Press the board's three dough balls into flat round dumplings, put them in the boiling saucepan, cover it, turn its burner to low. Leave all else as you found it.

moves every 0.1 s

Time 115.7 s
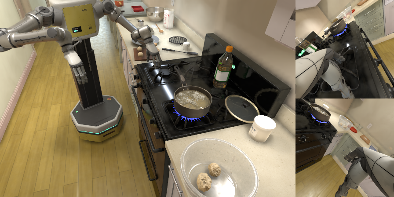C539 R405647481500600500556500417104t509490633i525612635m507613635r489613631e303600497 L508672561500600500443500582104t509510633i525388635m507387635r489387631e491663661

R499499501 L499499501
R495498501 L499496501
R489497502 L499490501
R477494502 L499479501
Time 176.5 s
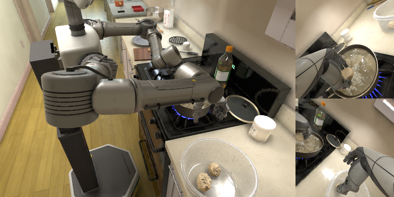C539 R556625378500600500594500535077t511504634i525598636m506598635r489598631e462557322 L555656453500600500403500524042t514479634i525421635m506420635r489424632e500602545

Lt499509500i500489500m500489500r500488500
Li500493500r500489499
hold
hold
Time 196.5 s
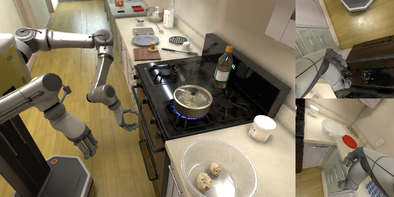C539 R445636351500600500585500448055t513515634i525587635m507586635r489588631e382571288 L485680426584543534524416549042t514478634i525420635m506420635r489420631e440603501

L512528489528515482500
L512528489529513482500
L513528489530511482500
L513528489530510481500
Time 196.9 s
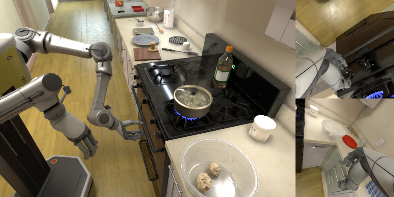C539 R445636351500600500585500448055t513515634i525587635m507586635r489588631e382571288 L492691421596506528505400505042t514478634i525420635m506420635r489420631e440611479

L513528489530508480500e482544446
L512526490529506481500e475558458
L510523491526504484500e470564470
L506517495519503488500e473553482
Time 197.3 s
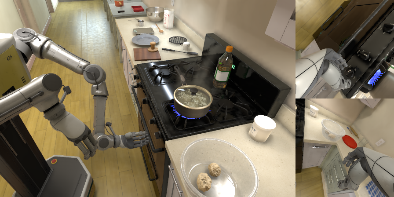C539 R445636351500600500585500448055t513515634i525587635m507586635r489588631e383571288 L498699415595474516480408467042t514478634i525420635m506420635r489420631e431631461

L503511499512502492500e479538490
L501505501506501496500e488520496
hold
hold
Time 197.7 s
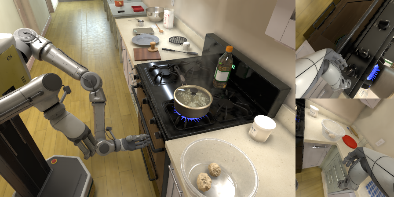C539 R445636351500600500585500448055t513515634i525587635m507586635r489588631e383571288 L498701415594468512475412460042t514478634i525420635m506420635r489420631e426641458

hold
hold
L502501503t500497500i500503500m500503500r500503500
L507502503t501496500i500504500m500505500r500504500
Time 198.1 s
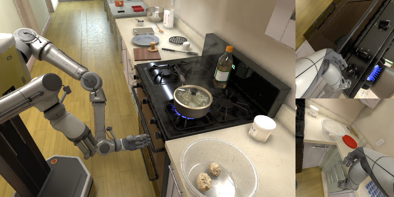C539 R445636351500600500585500448055t513515634i525587635m507586635r489588631e383571288 L499702415594468512475412460039t514477634i525421635m506422635r489421631e426641458

L513503504i500504500r500504500e494510498
L518504505t501497500i500504500m500505500r500504500e492514499
L519503507t500497500i500504500m500505500r500504500e492512498
L517502506i500504500m500505500r500504500
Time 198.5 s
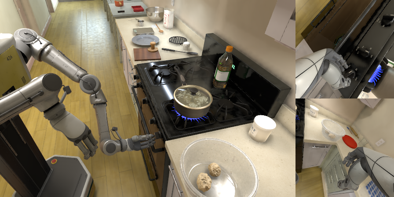C539 R445635351500600500585500448055t513515634i525587635m507586635r489588631e383571288 L507703417594468513475412460029t515473634i525427635m506428635r489426631e423645458

L514499505t500497500i500504500m500505500r500504500
L509499504t500497500i500504500m500505500r500504500
L504498503t500497500i500504500m500505500r500504500
Lt500497500i500504500m500505500r500504500
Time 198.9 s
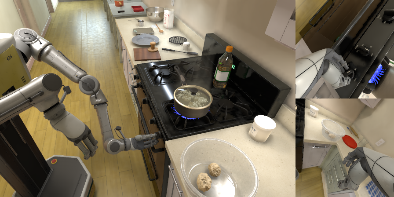C539 R445636351500600500585500448055t513515634i525587635m507586635r489588631e383571288 L510703418594468512475412460021t515470634i525431635m506434635r489431631e423646457

Lt501497500i500499500m500505500r500504500
L499499501t501497500i500498500m500505500r500504500
Lt501496500m500505500r500504500
Lm501500500r500504500
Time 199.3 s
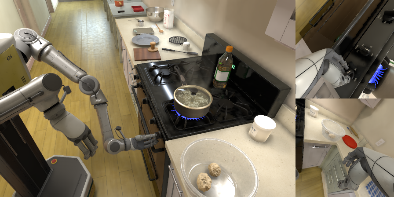C539 R445636351500600500585500448055t513515634i525587635m507586635r489588631e383571288 L510704418594468512475412460015t516466634i525430635m506439636r489436631e422646457

Lt501497500m500499499r500504500
Lt500495499i500503500m500503499
L499498501496500499500t502482494i499510497m499508497
L499499501491500498500t503470487i498517494m500512495
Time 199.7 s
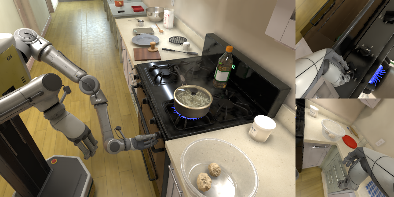C539 R445636351500600500585500448055t513515634i525587635m507586635r489588631e383571288 L510703418594468513474411463009t516463633i524436634m506438636r489440631e423646457

L499499501483500495500t504467485i498517493m499513494
L499500501475500493500t503468485m499515493r500501500
L499500500469500492500t503469486i499510496r500502500
L499499500466500491500t503469486
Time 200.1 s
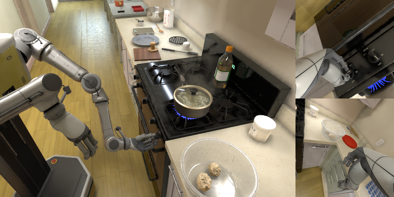C539 R445636351500600500585500448055t513515634i525587635m507586635r489588631e383571288 L510703417590466526466406496007t517462633i524440633m506438636r489441631e424646461

L500499500465501491500t503469486m500516493
L500499501465501491500t503469485
L500499501465500491500t503469485e501503513
L500499502465500490500t503469485m499516492
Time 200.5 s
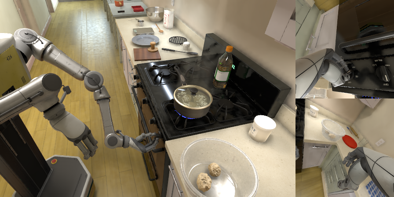C539 R445636351500600500585500448055t513515634i525587635m507586635r489588631e383571288 L510703417586472542455420540007t517462633i524440633m507438636r489442631e425647468

L500499502464500490500t503469486
L499499502464500491500t503469486
R499499502 L499499502465500491500t503469486
L499499503465500490500t502469486e496508505
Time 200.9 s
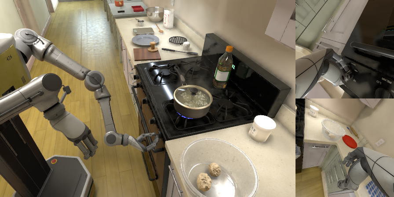C539 R445636351500600500585500448055t513515634i525587635m507586635r489588631e383571288 L510703417584484553447455572007t517462633i524439633m505438636r489442631e424649473

L499499503465499490500t502469486m500517492
L499499503465499491500t502470486
L499499504465500491500t502470486
L499499504464500491500t502470486m500517491
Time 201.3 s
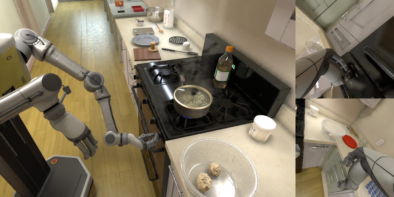C539 R445636351500600500585500448055t513515634i525587635m507586635r489588631e383571288 L510702417583501556444502583007t517461633i524439633m506438636r489442631e423652475

L499500504464499491500t502470486
L499500504465499491500t502470486m499518491
L499501505467499491500t502470486e491510492
L499501504470499492500t502471487
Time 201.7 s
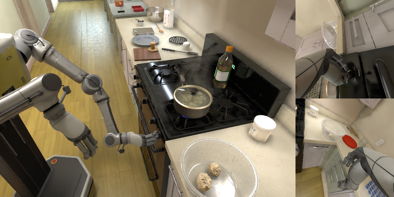C539 R445636351500600500585500448055t513515634i525587635m507586635r489588631e383571288 L510702417584517552447546571007t517461633i524438633m504437636r489442631e420657474

L499501504478499494500t501471487
L499502505486499497500t501471486m502519490
L500502505493499498500t501471486i498509496m502521489
Lt501471487
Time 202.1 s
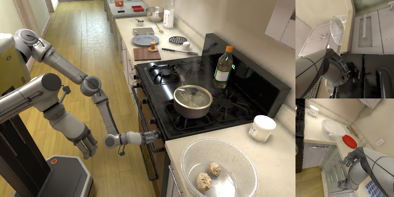C539 R445635351500600500585500448055t513515634i525587635m507586635r489588631e383571288 L510702417585521549450560562006t517461633i524440633m511436636r489442631e418658473

Lt501472487m495520490
L500502503499499501500t501472487
Lt501472487
Lt501472487m495521489
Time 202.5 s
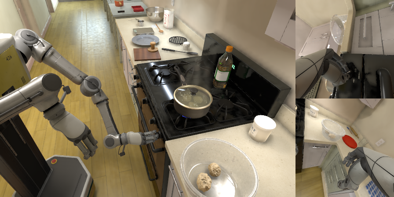C539 R445636351500600500585500448055t513515634i525587635m507586635r489588631e383571288 L510702417585521549449560562006t517461633i524439633m510436637r489442631e418659473

L499499501500500500500t501472487
Lt501472487
Lt501472487i499509497
Lt502472487i499508497m495521489
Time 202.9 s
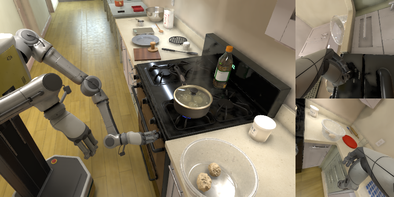C539 R445636351500600500585500448055t513515634i525587635m507586635r489588631e383571288 L510702417585521549450560562006t517461633i524440633m510437636r489442631e418658473

L499499501500500500500t502472487
Lt502472487
Lt502471487
Lt502470487i500506498
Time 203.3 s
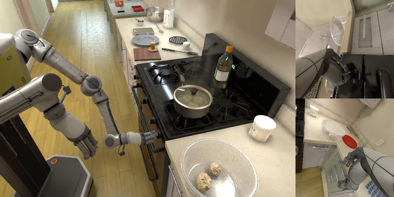C539 R445636351500600500585500448055t513515634i525587635m507586635r489588631e383571288 L510702416585520548450559563007t517462633i523441632m501436637r489442631e418658473

Lt501470487m504522488
Lt501470487
L499499502t500483494i499503499m503514494
Lt500499500i499501500m499502500r500501500
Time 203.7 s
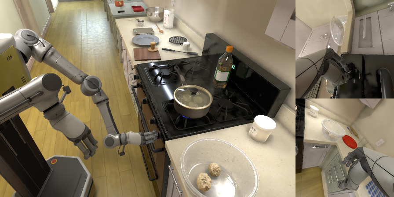C539 R445635351500600500585500448055t513515634i525587635m507586635r489588631e383571288 L510702417585520548450559563007t517462633i524440633m504436637r489442631e418658473

Lt500501500i499500500m498499500r499500500
Lt500501500i500499500m498499500r500499500
Lm498499499r500498500
Lt500501500i500499500m499499500r500498500
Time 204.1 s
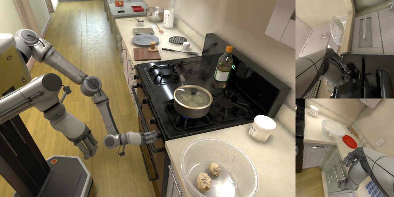C539 R445636351500600500585500448055t513515634i525587635m507586635r489588631e383571288 L510702417585521549450560562011t516464634i524439633m501434637r489441631e418658473

Lt499504499i500496499m498496499r500495500
Lt498510500i500487501m501490499r500489501
Lt498511501i501481502m501489499r500483501
Lt498511501i501483502m503490499r500488500
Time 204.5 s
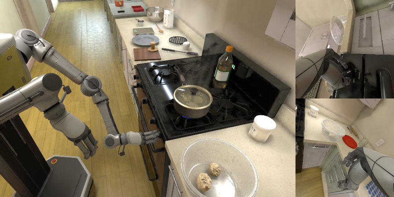C539 R445636351500600500585500448055t513515634i525587635m507586635r489588631e383571288 L510702417585521549450560562034t515474634i524424635m502423636r488428632e418658473

Lt499508500i501490501m502494499r500487500
Lr500494500
Li500500501m503499500r500494500
Li500501500
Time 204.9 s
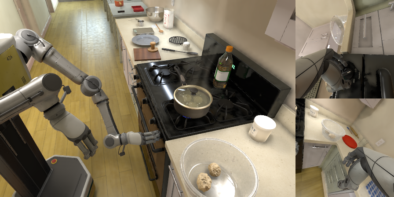C539 R445636351500600500585500448055t513515634i525587635m507586635r489588631e382571288 L510702417585521549450560562045t514480634i525418636m505419635r488419631e418658473

L498499501
L495501502499499501500
L488502501
L479501498
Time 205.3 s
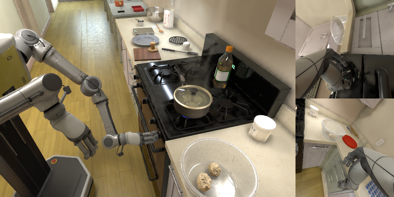C539 R445636351500600500585500448055t513515634i525587635m507586635r489588631e382571288 L507703417584522549448560561045t514480634i525419635m506419635r488418631e418659474

L473500495
L471499494
L474499495
L481499496
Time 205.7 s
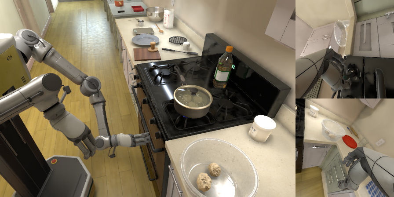C539 R445635351500600500585500448055t513515634i525587635m507586635r489588631e382571288 L496703414584522549449560561045t514480634i525419635m506419635r488418631e416661477

L489500498
L495499500
L498499501
hold
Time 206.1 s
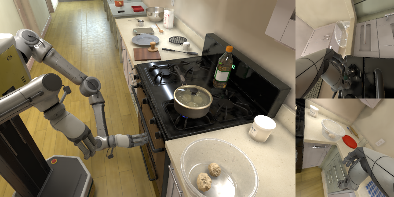C539 R445636351500600500585500448055t513515634i525587635m507586635r489588631e383571288 L495703413584522549448560561045t514480634i525419635m506419635r488418631e415662477

L499499501499500500500
hold
hold
hold
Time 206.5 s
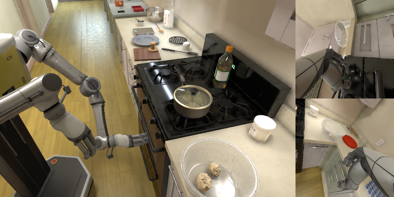C539 R445636351500600500585500448055t513515634i525587635m507586635r489588631e383571288 L494703413584522549448560561045t514480634i525419635m506419635r488418631e415662477

hold
hold
hold
hold
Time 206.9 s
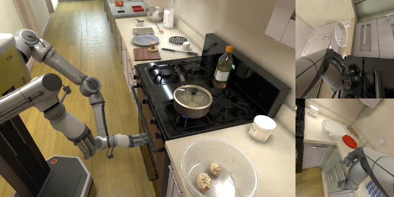C539 R445636351500600500585500448055t513515634i525587635m507586635r489588631e383571288 L495703413584522549448560561045t514480634i525419635m506419635r488418631e415662477

hold
hold
hold
hold
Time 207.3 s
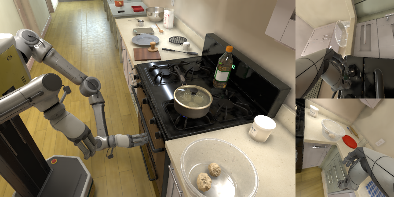C539 R445636351500600500585500448055t513515634i525587635m507586635r489588631e383571288 L495703413584522549448560561045t514480634i525419635m506419635r488418631e415662477

hold
hold
hold
hold
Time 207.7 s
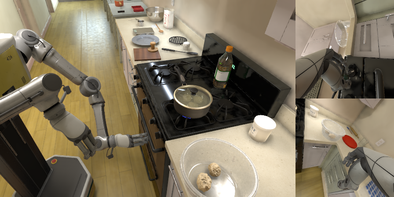C539 R445636351500600500585500448055t513515634i525587635m507586635r489588631e383571288 L495703413584522549448560561045t514480634i525419635m506419635r488418631e415662477

done
